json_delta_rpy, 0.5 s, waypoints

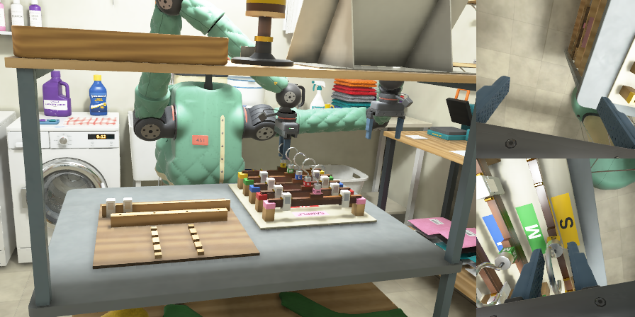R 471 204 130, 0 0 -100, -100 3 0, 30. L 515 565 208, 0 0 -100, 0 -100 0, 110. Base. Camera 1830 -345 500, -93 26 -26, 26 97 5

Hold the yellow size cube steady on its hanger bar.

{"right": {"position": {"x": 0.1, "y": -0.2, "z": 21.5}, "rotation": {"roll": -0.1, "pitch": 0.1, "yaw": -0.1}}, "left": {"position": {"x": 0.4, "y": 0.2, "z": -0.3}}, "base": {"forward": 0.0, "left": -0.1, "turn_left": 0.0}}
